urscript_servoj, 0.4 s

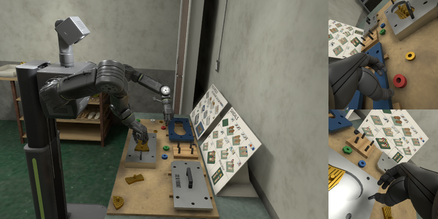R joints 120 29 -139 137 45 -67 127, 420 -123 139, 1 -1 -100, 99 -12 1, 16, tips 13 25 104, 20 54 106, 6 53 105, -8 34 56, -18 33 50. L joints 81 52 -104 67 132 -55 -80, 563 298 64, 0 0 -100, -26 97 0, 38, tips 12 -14 104, 20 -65 105, 5 -65 105, -8 -34 55, -18 -33 50. Torso joints 748. Base. Camera 482 -1164 714, 4 93 -36, 100 -2 6
servoj([2.0965, 0.5092, -2.4279, 2.3995, 0.7844, -1.1709, 2.2236]) # right
rq_move(203) # right
set_thumb([0.013, 0.025, 0.104]) # right
set_index([0.020, 0.054, 0.106]) # right
set_middle([0.006, 0.053, 0.105]) # right
set_ring([-0.008, 0.034, 0.056]) # right
set_little([-0.018, 0.033, 0.050]) # right
servoj([1.4095, 0.9114, -1.8096, 1.1688, 2.3116, -0.9586, -1.3905]) # left
rq_move(135) # left
set_thumb([0.012, -0.014, 0.104]) # left
set_index([0.020, -0.065, 0.105]) # left
set_middle([0.005, -0.065, 0.105]) # left
set_ring([-0.008, -0.034, 0.055]) # left
set_little([-0.018, -0.033, 0.050]) # left
set_torso([0.748])
set_base([0.000, 0.000, 0.0000])

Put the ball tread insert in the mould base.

servoj([2.0100, 1.2014, -2.5528, 2.3706, 0.5117, -0.8548, 1.4436]) # right
set_thumb([0.013, 0.025, 0.105]) # right
set_index([0.020, 0.054, 0.105]) # right
servoj([1.4057, 0.9100, -1.8089, 1.1632, 2.3140, -0.9587, -1.3959]) # left
set_index([0.020, -0.064, 0.105]) # left
set_torso([0.749])
set_base([0.000, 0.000, 0.0002])
